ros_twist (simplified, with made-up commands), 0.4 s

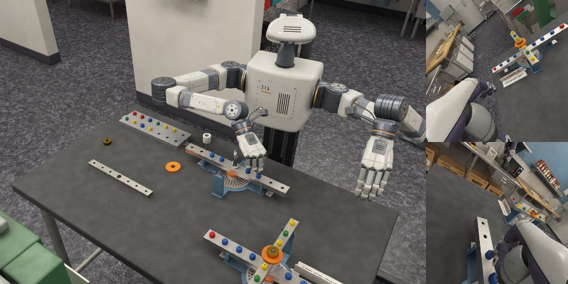R 496 57 83, 14 16 -98, 62 76 21, 0, tips 21 44 81, 17 47 124, 6 44 74, -10 40 66, -22 38 60. L 553 383 215, 1 0 -100, -100 0 -1, 96, tips 15 12 123, 21 -106 124, 4 -106 125, -13 -107 122, -28 -104 102. Base. Camera 1465 308 971, -73 -32 -61, -41 91 2

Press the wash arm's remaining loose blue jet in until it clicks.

right_twist: {linear: {x: 0.008, y: 0.011, z: 0.075}, angular: {x: 0.08, y: -0.06, z: 0.01}}
right_gripper: {position: 0.000}
right_thumb: {thumb_x: 0.000, thumb_y: 0.000, thumb_z: 0.000}
right_index: {index_x: -0.003, index_y: 0.001, index_z: -0.002}
right_middle: {middle_x: 0.000, middle_y: 0.000, middle_z: 0.000}
right_ring: {ring_x: 0.000, ring_y: 0.000, ring_z: 0.000}
right_little: {little_x: 0.000, little_y: 0.000, little_z: 0.000}
left_twist: {linear: {x: 0.000, y: 0.000, z: 0.000}, angular: {x: 0.00, y: 0.00, z: 0.00}}
left_gripper: {position: 0.096}
left_thumb: {thumb_x: 0.000, thumb_y: 0.000, thumb_z: 0.000}
left_index: {index_x: 0.000, index_y: 0.000, index_z: 0.000}
left_middle: {middle_x: 0.000, middle_y: 0.000, middle_z: 0.000}
left_ring: {ring_x: 0.000, ring_y: 0.000, ring_z: 0.000}
left_little: {little_x: 0.000, little_y: 0.000, little_z: 0.000}
cmd_vel: {linear: {x: 0.000, y: 0.000}, angular: {z: 0.000}}
